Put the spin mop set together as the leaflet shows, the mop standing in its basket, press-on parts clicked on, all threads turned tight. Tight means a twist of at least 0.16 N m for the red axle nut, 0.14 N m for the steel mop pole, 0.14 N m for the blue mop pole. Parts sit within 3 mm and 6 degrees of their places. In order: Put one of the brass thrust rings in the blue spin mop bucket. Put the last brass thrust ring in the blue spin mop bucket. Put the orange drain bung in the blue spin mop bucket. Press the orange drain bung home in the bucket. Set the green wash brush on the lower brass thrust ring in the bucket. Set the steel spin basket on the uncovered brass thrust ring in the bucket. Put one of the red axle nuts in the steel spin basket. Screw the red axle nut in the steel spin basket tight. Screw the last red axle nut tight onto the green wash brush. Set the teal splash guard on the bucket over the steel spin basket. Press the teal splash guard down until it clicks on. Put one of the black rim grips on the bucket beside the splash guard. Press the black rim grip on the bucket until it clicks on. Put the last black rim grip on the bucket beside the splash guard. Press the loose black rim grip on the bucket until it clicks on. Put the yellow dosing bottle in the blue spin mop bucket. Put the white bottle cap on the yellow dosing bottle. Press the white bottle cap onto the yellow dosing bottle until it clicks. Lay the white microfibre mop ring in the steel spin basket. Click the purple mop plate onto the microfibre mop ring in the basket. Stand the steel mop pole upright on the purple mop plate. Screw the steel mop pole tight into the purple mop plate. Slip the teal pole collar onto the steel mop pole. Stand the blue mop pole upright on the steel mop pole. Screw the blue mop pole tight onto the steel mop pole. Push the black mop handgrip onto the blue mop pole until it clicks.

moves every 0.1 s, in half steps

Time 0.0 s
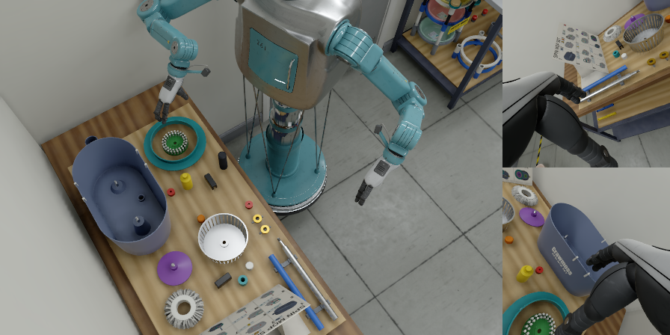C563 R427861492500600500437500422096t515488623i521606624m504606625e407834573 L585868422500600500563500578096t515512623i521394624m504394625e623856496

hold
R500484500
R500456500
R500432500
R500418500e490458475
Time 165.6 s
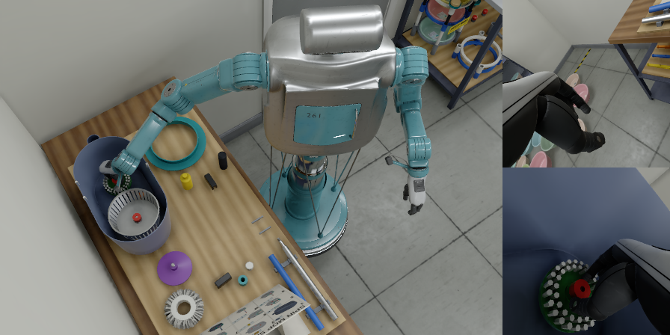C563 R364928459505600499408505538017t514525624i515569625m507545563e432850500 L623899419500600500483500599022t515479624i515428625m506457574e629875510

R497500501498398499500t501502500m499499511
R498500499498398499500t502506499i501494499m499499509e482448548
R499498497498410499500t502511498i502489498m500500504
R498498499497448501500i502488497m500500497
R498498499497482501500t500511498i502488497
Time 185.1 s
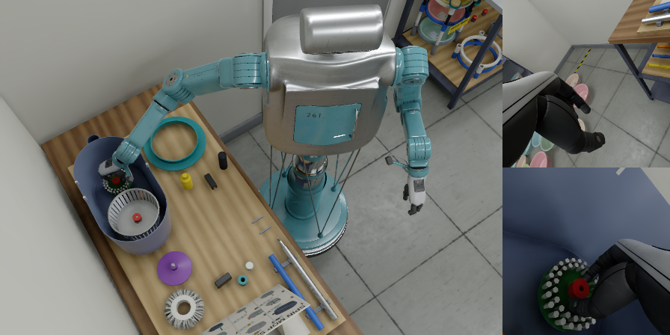C563 R364928459506600501400506494016t515524625i515568626m507543569e432848508 L623899419500600500483500599022t515479624i515428625m506457574e629875510

R499498497498424499500t500502500i500498500
R498498499497464501500t500506499i501492498m500500501
Rt500511497i502487496m500500497
hold
Rt501510497i502490497m500500497
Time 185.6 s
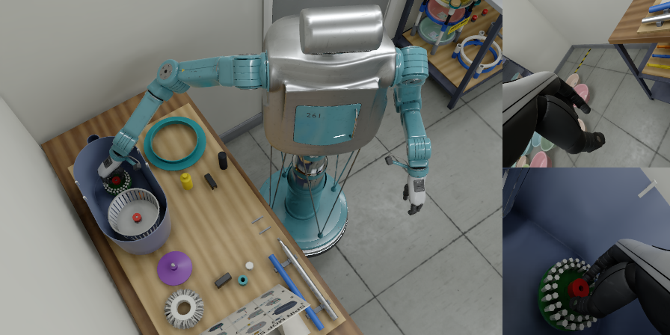C563 R364928459505600502408505461014t515526625i515566625m507544571e429842511 L623899419500600500483500599022t515479624i515428625m506457574e629875510

R501498498500526500500t501511497i502489497m500500497
R501498498500568500500t501513497i502487497m500500497
R501498498500596500500i502487496m500500497e522550462
R500498500500606500500t503512497m500500497
R500498500502606501500m500500497
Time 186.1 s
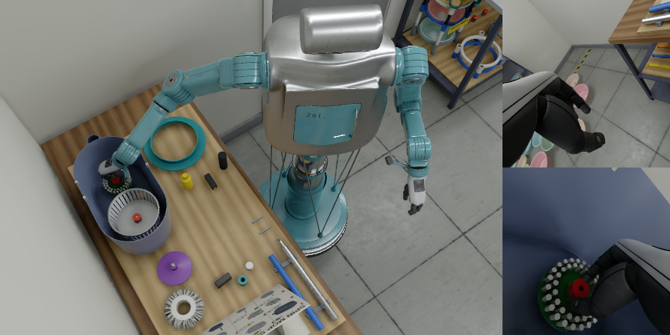C563 R364928459506600499402506520013t513526624i515566625m507544567e433851504 L623899419500600500483500599022t515479624i515428625m506457574e629875510

R500498500502606501500
R498498499502600501500t504513497i501488497m500500497
R498498499502592501500
R498496499502578501500t503510498i501492498
R498496499502544501500t501503499i501498499m500500501
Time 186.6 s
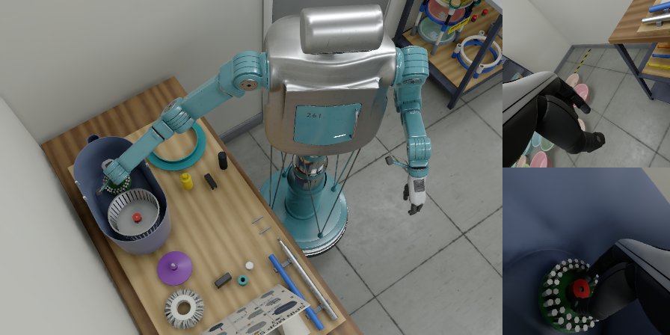C563 R365929459504600495450506587014t512526624i515565625m507544563e433852477 L623899419500600500483500599022t515479624i515428625m506457574e629875510

R498498499501502503500t500499500i501500500m500500502
R497498501501456503500t501498500i501501500
R497498501500420500500t501498500
R500498500500404500500e503500615
R502500501500400500500
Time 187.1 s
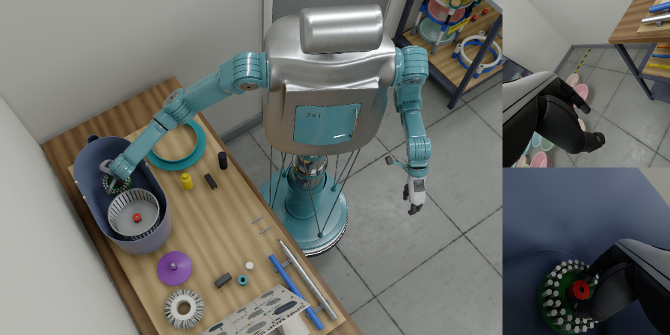C563 R364928459504600497418505558017t512523624i516567625m507544565e434854493 L623899419500600500483500599022t515479624i515428625m506457574e629875510

R500500500500398500500t501501500i500501500m500500503
R500500500498398499500t503503500i499501500m499500509
R501500498498398499500t502505500
R499500497498406499500t502505500e472444532
R498500499500442500500t501504500
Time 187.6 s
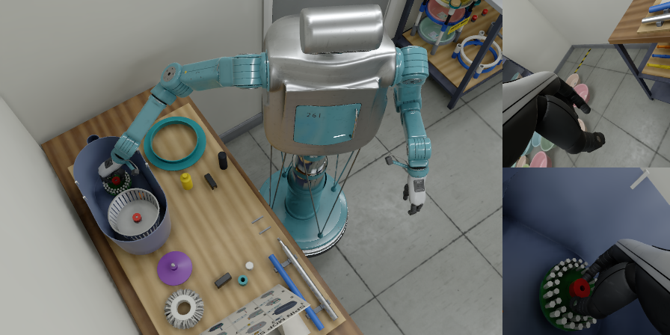C563 R364928459506600502405506469015t515527624i515569625m506544574e430844510 L623899419500600500483500599022t515479624i515428625m506457574e629875510

R497498501500478500500t500499500
R499500502t500505499i501494499m500500499
Rt500510498i501489498m500500497
R499502502500508500500t501513497i502487497
R500502500500544500500t500511497i501490497m500500497
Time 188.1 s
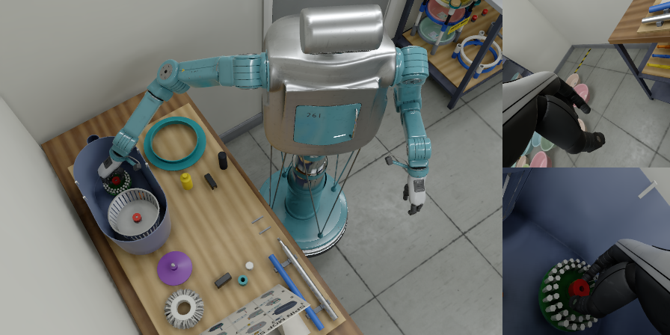C563 R364928459505600502408506462013t516527624i515567625m506544571e429842511 L623899419500600500483500599022t515479624i515428625m506457574e629875511

R501500503500582500500t500508499i501494499m500500497
R501500503500600500500t501506499i500495499m500500497
R499500502502604501500t501508499i500493499m500500497e511540434
R500500500502604501500t501507499i500495499m500500497
R500500500502604501500t502508498i501494498m500500497
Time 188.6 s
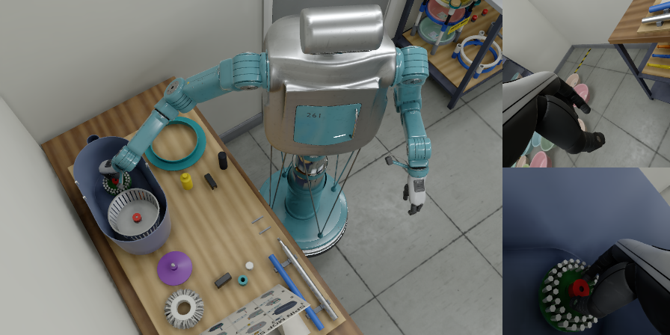C563 R364928459505600497411506545013t514526625i515566625m506544567e434853497 L623899419500600500483500599022t515479624i515428625m506457574e629875510

R500500500500596500500t502510497i501493498m500500497
R500500500500588500500t503512497i501492498
R500500500502562501500t501506499i500496499
Rt500500501i500500501m500500502
R499500502500480500500t500498500i500501500m500500502
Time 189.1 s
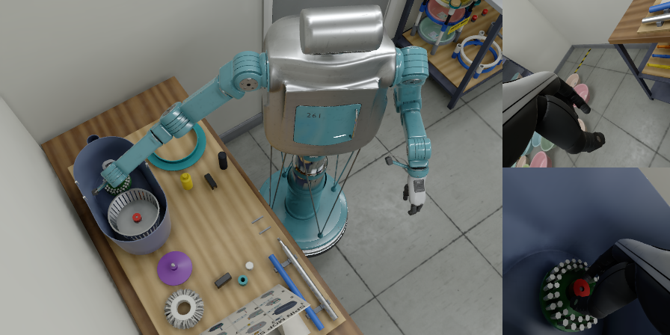C563 R364928459502600495456505589014t514527625i515567625m506544565e432852475 L623899419500600500483500599022t515479624i515428625m506457574e629875510

R497500501500438500500t500498500i500501500
R499500502500412500500t500498500i500501500
R499500502501400498500t500499500i500501500e501494610
R498500499501398498500
R499500497498396499500i500499500
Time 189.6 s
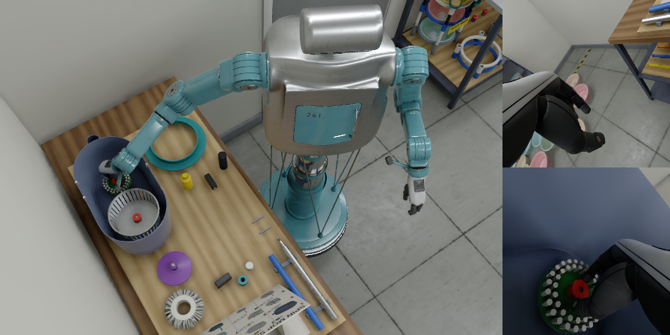C563 R364928459505600499407505535018t514524625i515569625m506544566e434853499 L623899419500600500483500599022t515479624i515428625m506457574e629875510

R501502498498396499500t501507500i500495500m500500508
R501500498498396499500e477444552
R499498497497416501500t501504500i500499500
R497498501497458501500t500504498i500494498m500500502
Rt500509497i501489497m500500497
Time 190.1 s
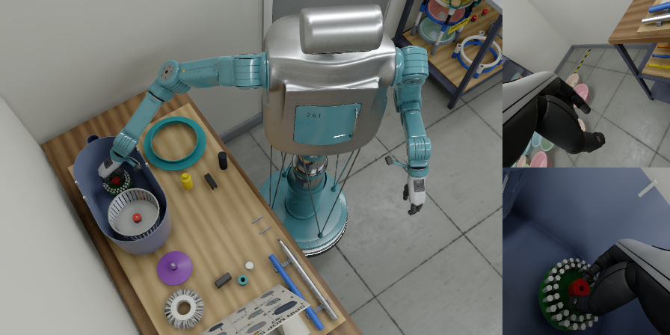C563 R364928459505600502408505461014t516526625i515568626m506543574e429842511 L623899419500600500483500599022t515479624i515428625m506457574e629875510

Ri501490497
R500498500500500500500t499506499i501495499m500500497
R500498500500518500500m500500497
R500500500500560500500m500500497
R500500500500592500500m500500497
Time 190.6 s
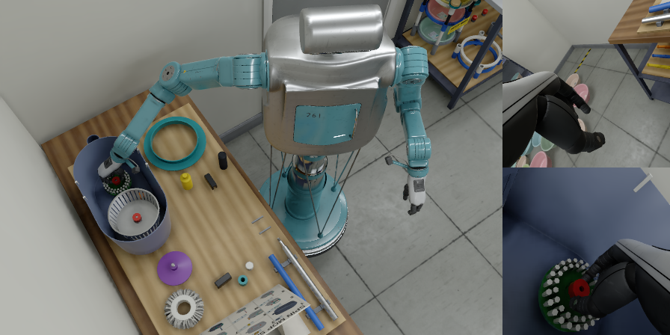C563 R364928459506600501402506479013t514526625i516566625m506544569e431846510 L623899419500600500483500599022t515479624i515428625m506457574e629875510

R499498502500604500500t501507498i501494499m500500497e516546444
R499498502502604501500t502509498i501493498m500500497
R501500503502604501500t502510498i501492498m500500497
R502498501502600501500t502512497i500491498
R500498500503592499500t503513497i501490498m500501498
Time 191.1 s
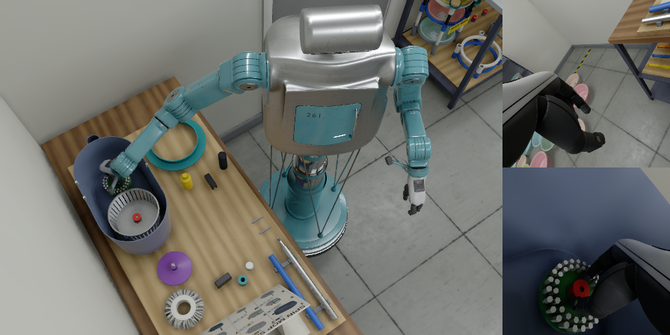C563 R364929459504600496426506567013t514526624i516566625m506544565e434855489 L623899419500600500483500599022t515479624i515428625m506457574e629875510

R500498500501582498500t502511498i501492498
R502498501500550500500t501504499i501497499m500501500
R500498500502510501500t500499500i500500499m500499501
R497498501502462501500t500498500i500501500
R497500501500426500500t500498500i500502500
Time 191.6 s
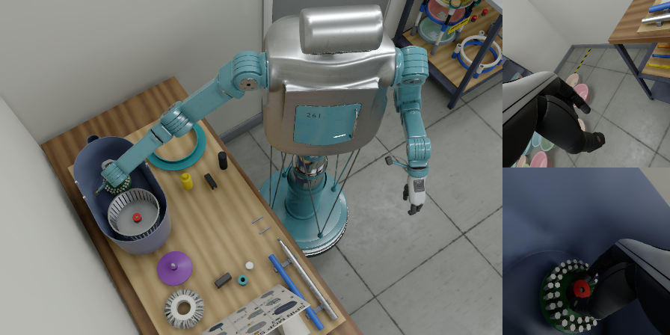C563 R364928459503600496446505584015t513525625i516567625m506544564e433853479 L623899419500600500483500599022t515479624i515428625m506457574e629875510

R500500500498408499500e506508617
R500502500498402499500t500499500
R500500500500398500500
R501500498500396500500t501502500i499500500m500500505
R501500498498396499500i499496500m500500510e485454564
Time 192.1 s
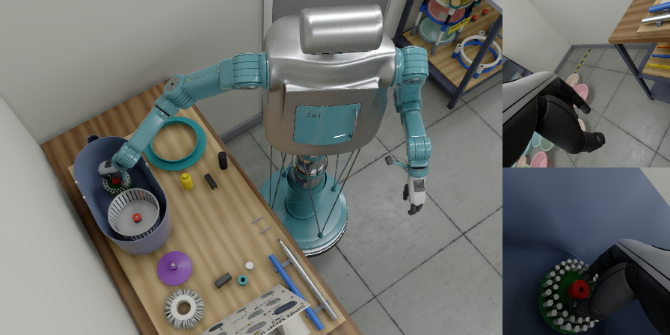C563 R364928459505600500401505511017t514523625i516568625m506543565e434851505 L623899419500600500483500599022t515479624i515428625m506457574e629875510

R501500498498398499500
R498500499498428499500i500498500
R498500499497468501500t501506499i501496499m500501501
Rt501511498i502491498m500500497
Rt501510498i501493498
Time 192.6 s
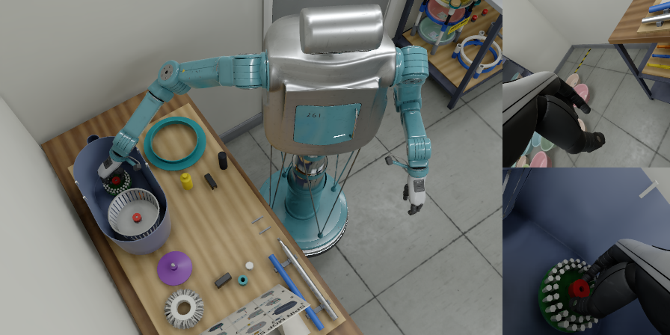C563 R364929459505600502408505460014t515526625i515567625m507544573e430842511 L623899419500600500483500599022t515479624i515428625m506457574e629875511

R500498500500502500500t501506499i501495499m500500497
R500500500501532498500m500500497
R500500500501572498500m500500497
R500498500500596500500m500500497
R499498502501604503500t501507498i500494498m500500497e514542440
